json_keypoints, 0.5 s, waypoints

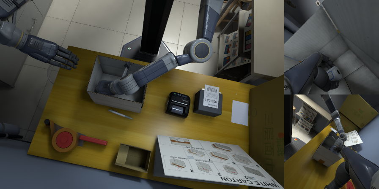R 493 -335 1010, -7 7 -99, 0 100 7, 96, tips 15 -31 112, 21 123 112, 4 124 114, -13 125 109, -29 121 89. L 518 -156 792, 0 0 -100, 1 100 0, 36, tips 14 -11 124, 24 -62 126, 6 -63 126, -10 -43 56, -22 -42 51. Base. Camera 765 13 1645, -30 1 -95, -21 98 7
{"right": {"points": [501.1, -344.1, 1129.3, 493.1, -393.1, 1005.6, 492.8, -277.5, 1014.2], "thumb": [15.2, -30.7, 111.8], "index": [20.9, 123.4, 112.1], "middle": [4.5, 123.8, 113.8], "ring": [-12.7, 125.2, 109.4], "little": [-29.3, 120.6, 88.8]}, "left": {"points": [518.0, -155.6, 912.3, 518.0, -127.4, 792.3, 517.6, -183.7, 792.3], "thumb": [14.2, -11.2, 124.4], "index": [24.3, -62.1, 125.8], "middle": [6.3, -63.0, 126.0], "ring": [-10.4, -43.0, 55.7], "little": [-21.9, -42.2, 51.0]}, "base": [0.0, 0.0, 0.000]}

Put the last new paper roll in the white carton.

{"right": {"points": [501.1, -343.9, 1129.3, 492.8, -393.4, 1005.9, 492.7, -277.6, 1014.0], "thumb": [15.2, -30.8, 112.0], "index": [20.8, 123.4, 112.1], "middle": [4.5, 124.0, 113.8], "ring": [-12.7, 125.1, 109.5], "little": [-29.0, 120.9, 88.2]}, "left": {"points": [517.6, -155.7, 901.6, 517.9, -134.6, 781.6, 517.7, -177.0, 781.7], "thumb": [15.2, -24.7, 123.9], "index": [23.8, -64.0, 125.3], "middle": [6.3, -64.9, 124.5], "ring": [-10.4, -42.0, 58.2], "little": [-21.4, -40.7, 54.0]}}
